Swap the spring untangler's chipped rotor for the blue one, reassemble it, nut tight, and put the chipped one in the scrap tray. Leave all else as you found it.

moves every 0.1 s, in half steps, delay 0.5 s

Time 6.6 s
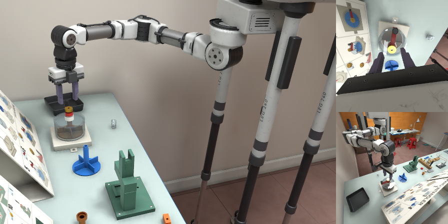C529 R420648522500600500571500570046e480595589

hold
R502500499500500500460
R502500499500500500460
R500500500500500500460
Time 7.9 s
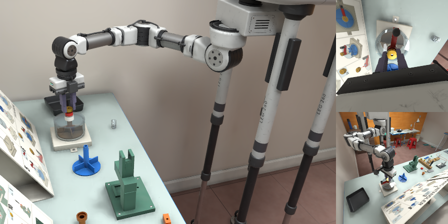C529 R421656521500600500568500574024e480599588

R499500503501384502500
R499500503501384502500e501498502
R501500502501384502500
R501500502501384502500e502490503
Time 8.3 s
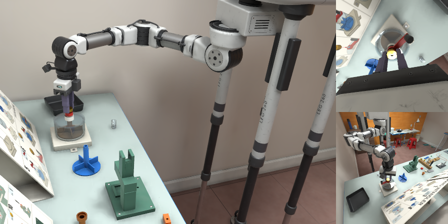C529 R421656521500600500498500600024e480598588

R501500502501384502500
R499500503502384503500
R499500503502384503500e501500502
R499500503501384502500
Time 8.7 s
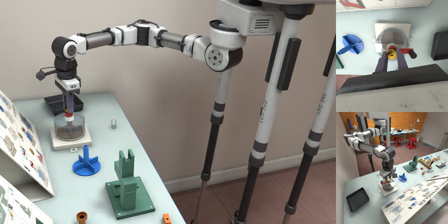C529 R421656521501600500425501566024e480598588

R499500503501384502500e502490503
R499500503499384503500
R498500501500382504500
R498500501500384504500e502500503
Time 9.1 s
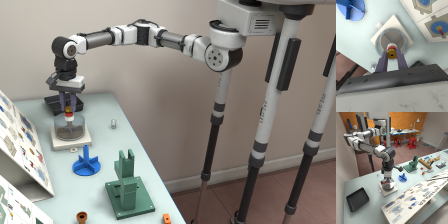C529 R421656521501600500400501500024e480598588

R498498501499384503500
R498498501501384502500e501494502
R498498501501384502500
R498498501499384503500e502496503
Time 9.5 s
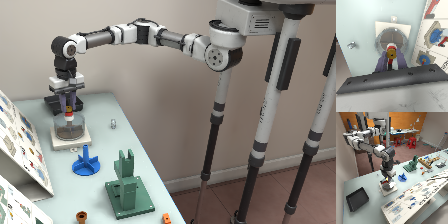C529 R421656521501600500441500420024e480598588

R498498501499408503500
R498498501499452503500
R498498501501486502500
hold
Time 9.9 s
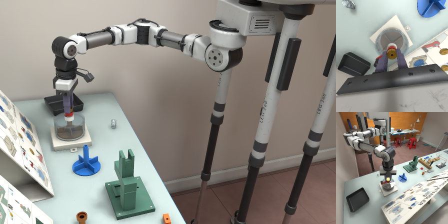C529 R421656521501600500519500402024e480597588

hold
R498498501501500502510
hold
hold
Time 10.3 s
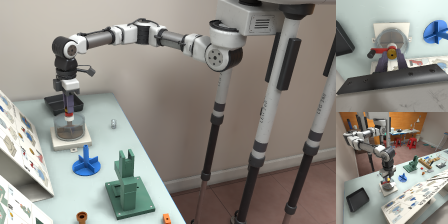C529 R421656521501600500557500418024e480597588

hold
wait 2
R502502499500524500500
R502502499497566499500e499496503
R500500500497598499500
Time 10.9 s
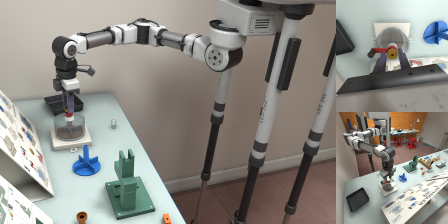C529 R421656521500600500557500418034e480597589

R498498501500608500500
R500500500499610498500e500504500
R500500500499610498500
R500500500499612498500e501496502
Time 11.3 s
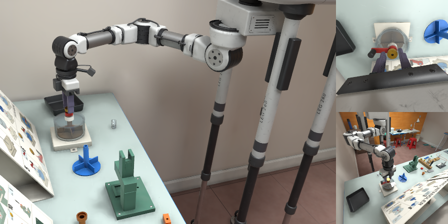C529 R421656521500600501553501415034e480597589

R500500500500610500500
R500500500500610500500
R500500500499610498500e500502500
R500500500499610498500
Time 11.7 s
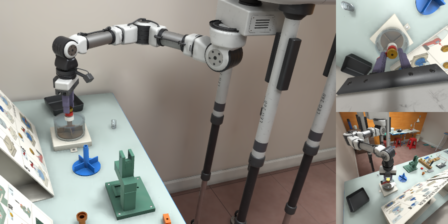C529 R421656521500600500473500404034e480597589

R500500500499610498500e500500500
R500502500500610500500
R500500500500612500500e501496502
R500500500499612498500
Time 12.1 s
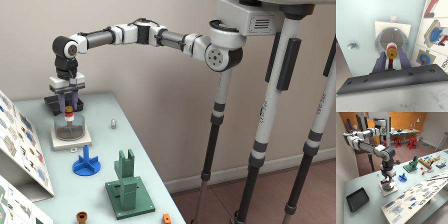C529 R421656521500600500413500451034e480597589

R500500500499610498500
R500500500499610498500e500502500
R500500500500610500500
R500500500500610500500e500498500
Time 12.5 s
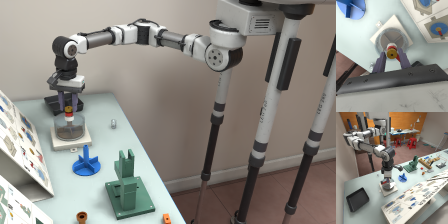C529 R421656521500600500404500527034e480597589

R500500500499610498500
R500500500499610498500e500498500
R500500500500610500500
R500500500500610500500
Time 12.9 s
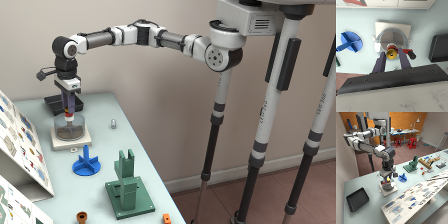C529 R421656521500600500443500582034e480598589

R500500500497610499500e501504502
R500500500497610499500
R500500500500610500500e500500500
R500500500500612500500
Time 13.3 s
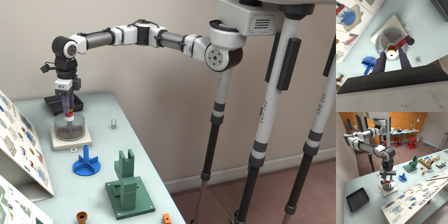C529 R421656521500600500527500596034e480598588

R500500500499612498500e500500500
R500500500499588498500
R500500500500544500500
hold
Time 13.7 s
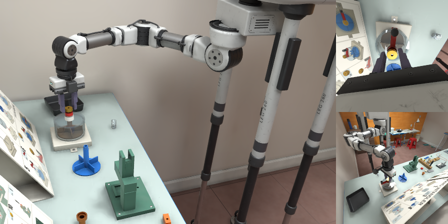C529 R420656521500600500582500558034e480599589

hold
R500500500500500500500
hold
hold
